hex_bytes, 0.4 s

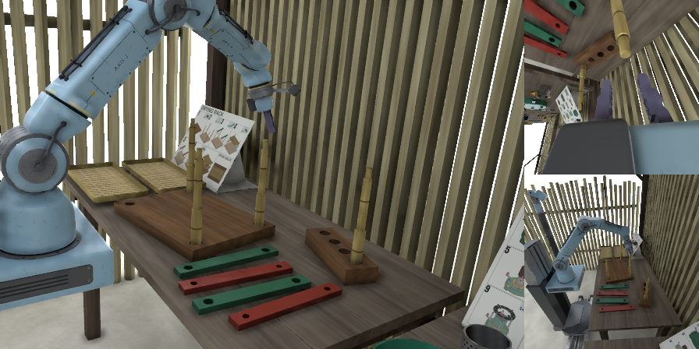R 43 239 1277, 34 94 -3, 6 1 100, 34. Base. Camera 1308, 2 28 96, 100 -8 0

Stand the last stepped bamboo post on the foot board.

4A54F392786F7FC94A88A800800800
